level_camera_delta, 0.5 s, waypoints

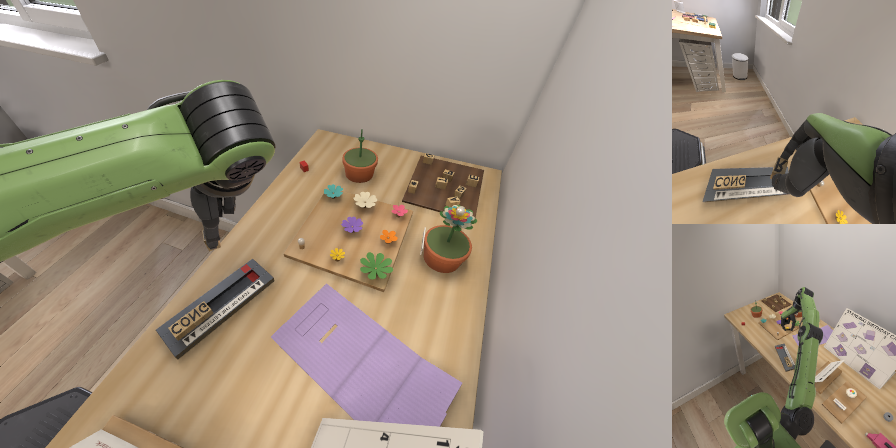R -187 353 306, -19 96 -21, -37 13 92, 11, tips 15 29 124, 15 66 125, 7 44 65, -10 42 58. Base. Camera 565, 0 74 67, 100 1 0

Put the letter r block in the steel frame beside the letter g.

R467627498495460505489t500507499i501493498m500500500r500499501 B500500500
